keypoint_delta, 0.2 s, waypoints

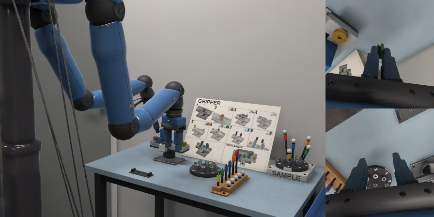R 48 418 1437, 0 100 1, -65 -1 76, 50. L -26 411 1764, 25 95 19, -9 -18 98, 11. Base. Camera 549, 0 18 98, 100 -1 0

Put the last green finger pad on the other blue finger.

R500500500 L519466474498504485507496509 B500500500
